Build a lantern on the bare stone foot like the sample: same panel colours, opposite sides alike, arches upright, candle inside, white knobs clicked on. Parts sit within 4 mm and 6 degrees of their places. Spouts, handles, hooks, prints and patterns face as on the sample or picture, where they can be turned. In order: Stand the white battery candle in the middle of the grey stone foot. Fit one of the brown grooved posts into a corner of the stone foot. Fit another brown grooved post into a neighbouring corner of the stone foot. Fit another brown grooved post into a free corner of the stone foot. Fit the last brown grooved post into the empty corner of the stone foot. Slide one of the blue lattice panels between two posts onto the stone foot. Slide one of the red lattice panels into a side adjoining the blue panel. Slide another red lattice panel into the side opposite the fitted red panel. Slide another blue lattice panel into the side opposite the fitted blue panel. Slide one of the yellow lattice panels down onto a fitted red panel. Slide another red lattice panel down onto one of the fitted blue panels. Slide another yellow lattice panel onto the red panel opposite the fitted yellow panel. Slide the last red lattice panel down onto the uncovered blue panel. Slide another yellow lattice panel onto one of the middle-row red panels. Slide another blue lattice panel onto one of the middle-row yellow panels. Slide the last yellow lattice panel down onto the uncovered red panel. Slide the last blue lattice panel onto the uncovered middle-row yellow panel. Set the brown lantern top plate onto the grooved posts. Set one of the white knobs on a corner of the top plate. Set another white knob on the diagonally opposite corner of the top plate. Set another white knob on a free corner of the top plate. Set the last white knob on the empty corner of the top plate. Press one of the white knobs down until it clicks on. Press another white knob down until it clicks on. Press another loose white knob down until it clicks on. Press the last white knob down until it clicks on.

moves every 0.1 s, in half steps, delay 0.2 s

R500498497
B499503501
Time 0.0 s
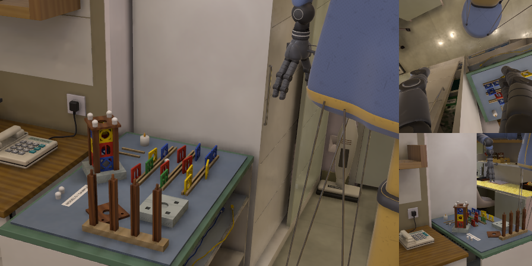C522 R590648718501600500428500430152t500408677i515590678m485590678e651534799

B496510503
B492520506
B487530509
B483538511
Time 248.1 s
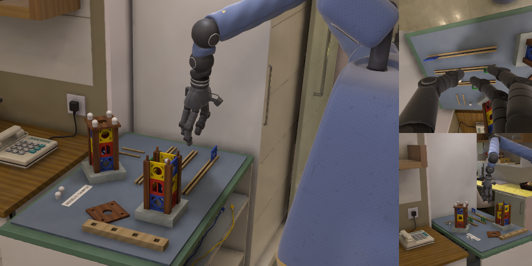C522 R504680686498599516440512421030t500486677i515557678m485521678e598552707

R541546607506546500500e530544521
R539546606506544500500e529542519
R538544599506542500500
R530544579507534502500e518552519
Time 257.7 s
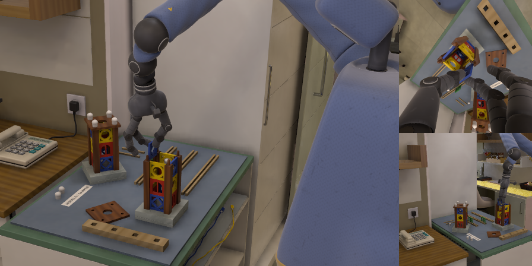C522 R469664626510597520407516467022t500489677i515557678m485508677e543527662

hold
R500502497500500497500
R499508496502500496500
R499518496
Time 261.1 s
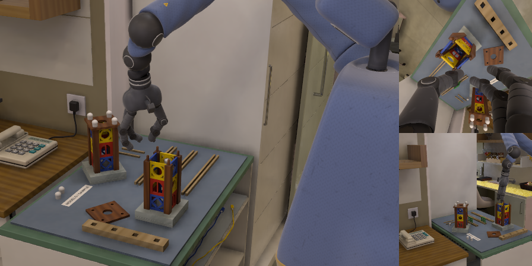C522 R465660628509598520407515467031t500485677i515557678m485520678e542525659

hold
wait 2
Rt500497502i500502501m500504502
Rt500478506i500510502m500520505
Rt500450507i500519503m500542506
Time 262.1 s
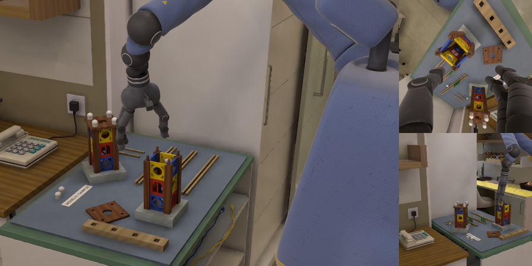C522 R464659628508598520407515467122t500431684i515581680m485569684e543524659

Rt500494498i500504499
hold
R500490497t500508500i500491500m500492500
R500478497499498499500t500512500i500488500m500488500
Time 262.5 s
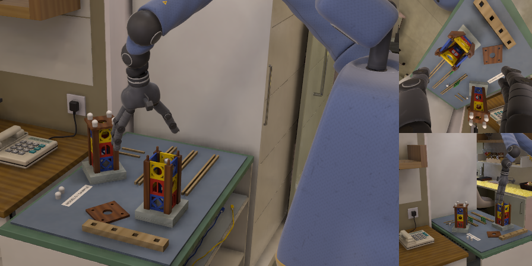C522 R464659628508598520407515467152t500408677i515590678m485589678e543524659

R497470497497484497500t500511500i500489500m500488500
R494470497496460493500t500509499i500489499m500489499e510480488
R489478497493438490500t500507500i500489500m500489500e506480483
R483488497491420487500t500506500i500489500m500489500e502486484
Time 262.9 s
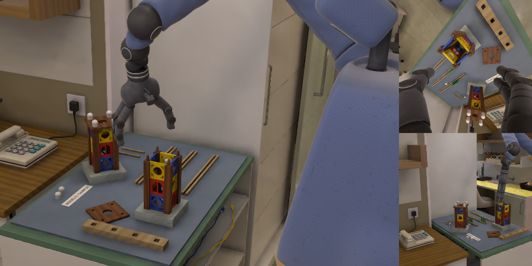C522 R464655628509598520409515462137t500419677i515579678m485578678e544522658

R480498497489410486500t500506500i500488500m500488500e499490487
R480502497488404487500t500507499i500488500m500488500e498490486
R480500497488404487500t500508499i500488500m500488500e499488484
R480498497489404488500t500508500i500488500m500488500e498488483
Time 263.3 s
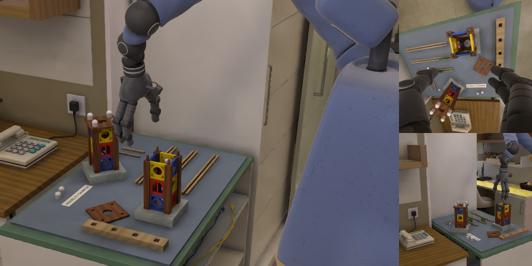C522 R460653628507598516452518414112t500428677i515563678m485563678e545518654

R480498497489404491500t500509500i500488499m500488498e498488483
R480500497489402491500t500509500i500488494m500488493e499488482
R480502497490400493500t500510500i500488488m500488487e496490479
R482506498492398494500t500510500i500487484m500487485e494490479
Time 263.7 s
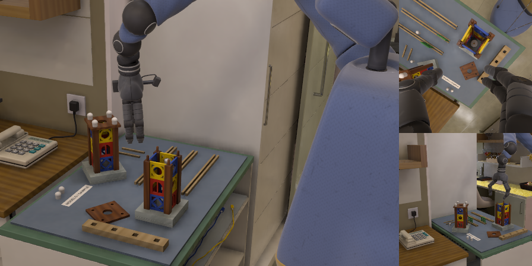C522 R456653628505599511522510403087t500439677i515548677m485548677e545514650

R482512498492398494500t500510499i500490488m500491489e489494480
R480522497490398495500t500512491i500497493m500497494e484500483
R479536495492398497500t500512486i500498498m500498498e478508482
R479556498493398498500t500512484e469518485
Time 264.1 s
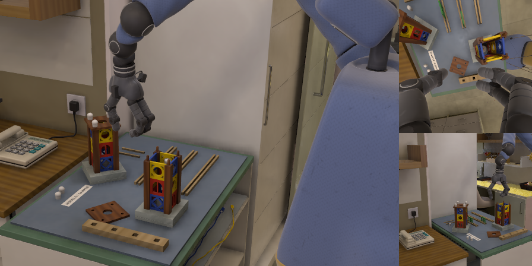C522 R452655628504600508578502437062t500449676i515534662m485533662e544512645

R480576497493402498500t500510493i500497499m500497499e459536500
R483592499493414501500t500497504i500499500m500499500e456566538
R486606500494428503500t500498501e455596569
R492610500497446503500t500501496e459614582
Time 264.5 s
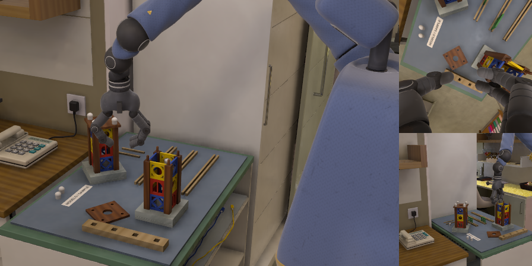C522 R447670627502600503599497515043t500466661i515531660m485531660e538515641

R494608497499460501500e463624584
R496606496500474503500t500506497i500495499m500495499e468632580
R496602496500482503500t500502499i500501500m500501500e474636574
R499594496501490501500i500501500m500501500e480630563
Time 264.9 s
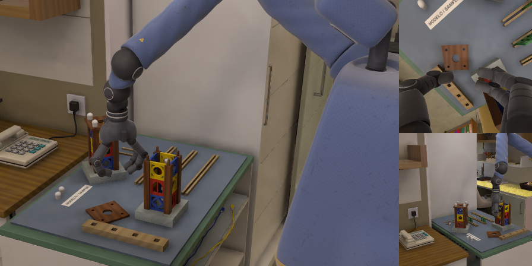C522 R445694628501600500586499551043t500466659i515531660m485531660e529537656

R500578497501496501500e486612549
R500552497501498501500e492580532
R500530497e497550520
R500512497
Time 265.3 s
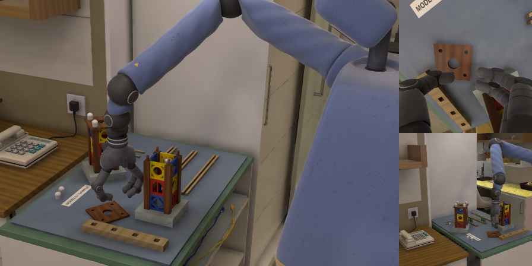C522 R444711628500600500582500557041t500467659i515531660m485531660e525563670

R500502497500500500500
hold
hold
R501498499
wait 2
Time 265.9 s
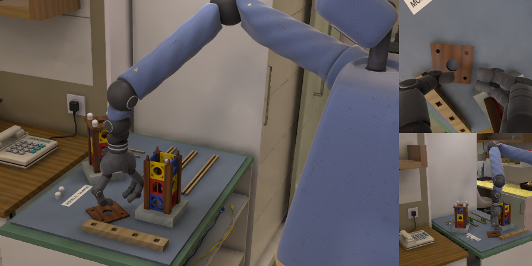C522 R444716628500600500582500557042t500467659i515531660m485531660e525569672

R499504501
R496512504
R493524507
R491530508500498500500
R496528504
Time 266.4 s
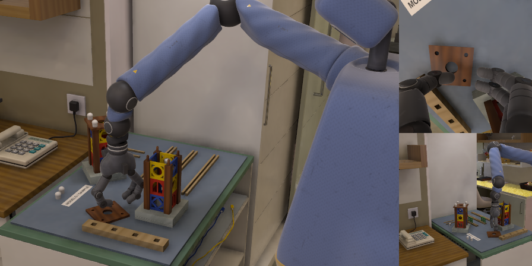C522 R444718629500600500582500557042t500467659i515531660m485531660e524570672

R499518501
R500512497
R500508497
hold
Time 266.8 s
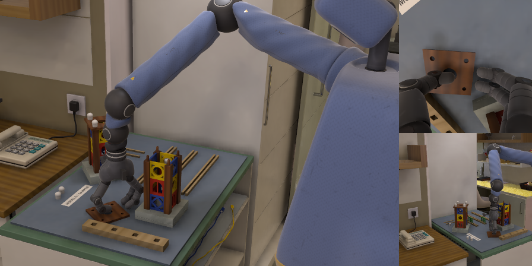C522 R443724630500600500582500558042t500467659i515531660m485531660e523574672

R501500499
hold
hold
Rt500505500i500495500m500495500
